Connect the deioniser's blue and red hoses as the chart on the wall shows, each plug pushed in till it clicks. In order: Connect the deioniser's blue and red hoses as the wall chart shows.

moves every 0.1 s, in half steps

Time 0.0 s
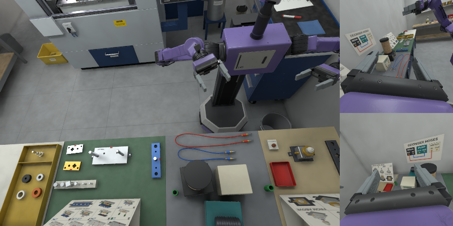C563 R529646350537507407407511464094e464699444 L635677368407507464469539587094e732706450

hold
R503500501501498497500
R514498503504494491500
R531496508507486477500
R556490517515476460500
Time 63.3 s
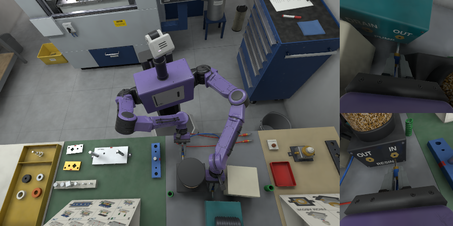C563 R489762307500560420400500499015e426679327 L527763259492586449400492502015e565700363

R499500468 L499500468
R499498468 L499498468
R499498468 L499500468
R499498468 L499500468
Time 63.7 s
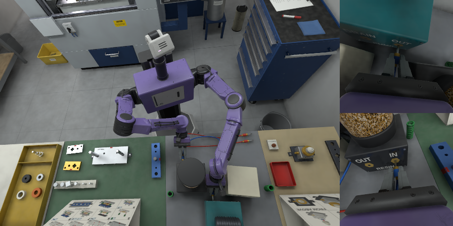C563 R489762301501560420400500499015e424680325 L527763254492586449400492502015e560703359

R499500468 L500500466
R500500463 L499500461
R500500459 L500500459
R501500457 L499500456
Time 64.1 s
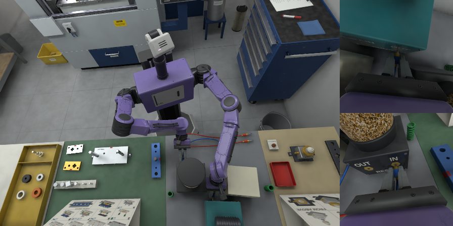C563 R489762299500561421400500499015e422681324 L527763251492587451400492502015e555705356

R501500457 L500502459
R499500461 L499502470
R498500483 L499502486
R499500497 L500502496
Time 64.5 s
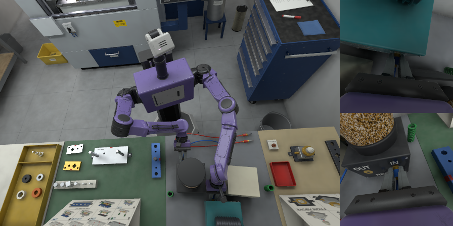C563 R489762296501561421400500499015e421681324 L527763248492587451400492502015e552707355

R500500504e513488509 L501502503
R500500509 L499502506
L501502507497500501500
hold
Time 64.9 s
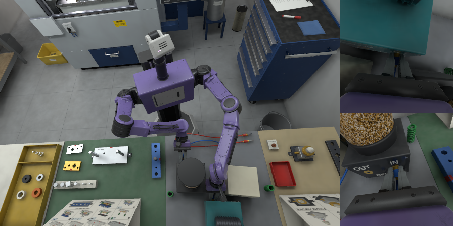C563 R489762296501559420400500499015e423680325 L527763248493585449400492502015e556705356

hold
R501500507
hold
L501500507
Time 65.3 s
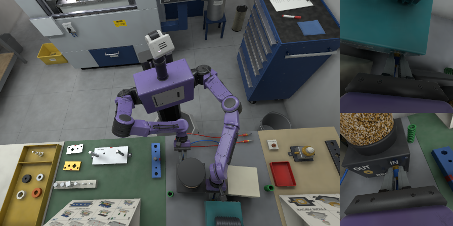C563 R489762296501559419400500499015e423680325 L527763248492585448400492502015e556705357

hold
L501500507
R500500509502500501521 L499500506503500499510
L499500506503500499509
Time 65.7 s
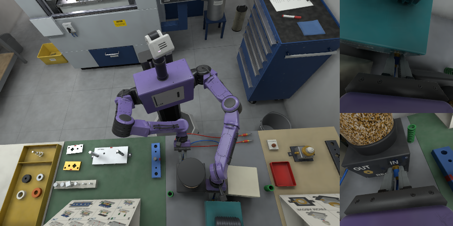C563 R489763297500559419400500499033e423680325 L527764249492585448400492502025e556705357

hold
R499498502 L501498503
R499490506 L503492504
R499474518 L503474511
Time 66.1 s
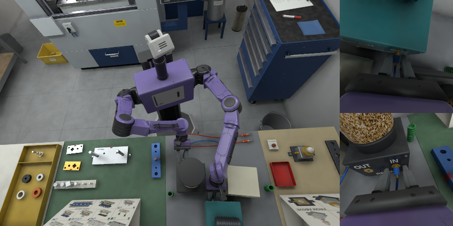C563 R489762298500560420400500499036e423680325 L527763249493586449400493502024e556705357

R499454531500498500500 L505454523
R496440537500492500500 L506442535
R488432534502484501500 L506436551
R479424525504472500500 L506432567
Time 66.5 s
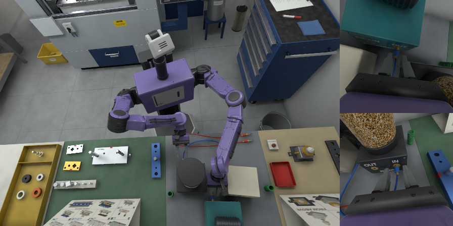C563 R488752303505560420400500494036e419675328 L528754255493585449400493502024e561699361

R472422517506464501500 L506428585498498499500
R467422507506456501500 L508426598496492498500
R462428499505454503500 L511430604491484495504
R458432493504454502500 L516436607488474493500
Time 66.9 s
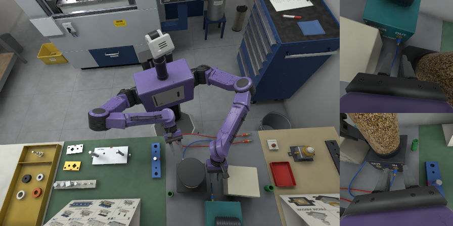C563 R482739304523563426405499469036e397672330 L530742271497584445400494497028e571689373

R455438487504454502500 L520446605482466490505
R454442484506454501500 L521452598481462489500
R453444481506454501500 L521458594479458488503
R454446479505454503500 L522460592479458488500
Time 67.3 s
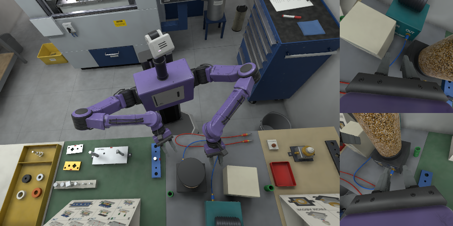C563 R475729302541566437416500445036e372680335 L533733288514576437403498476034e576679386

R456448480504456502500 L521464587479460488500
R461454483504462502500 L521468578481464489500
R472466489504472502500 L516476559486472492500
R483482493502484501500 L511486534491482495500
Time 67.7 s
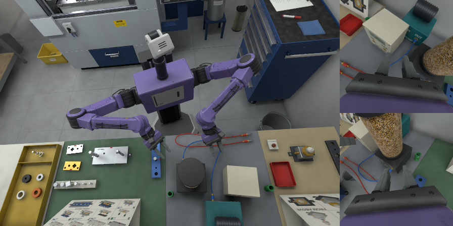C563 R468722299553567448430500429036e357689341 L536728300531568433409500458034e576673395

L507494513497492496503
L504500502
hold
hold
hold
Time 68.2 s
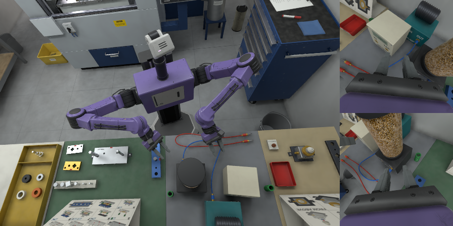C563 R468722299554567449431500428036e356691342 L537728301533567434410501456037e576672396

hold
hold
B500500504
B498500516
B495500535
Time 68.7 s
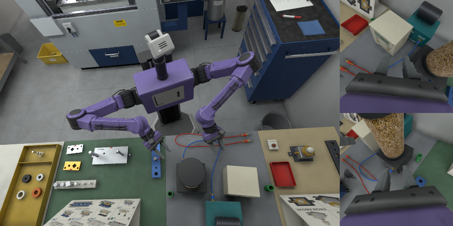C563 R471722299555567450433501426036e357691341 L539728303535567435411501454037e576672398

R503498502 L503500502 B492500552
B490499565
R505498503 L504500505 B489499571
B489499571
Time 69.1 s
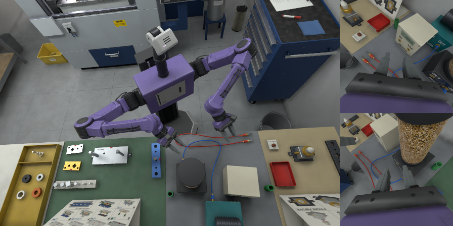C563 R491722307563567461447500415036e371690328 L558728323546567442421501439037e577672420

B490499564
B492500553
B495500538
R499500499 B497500519
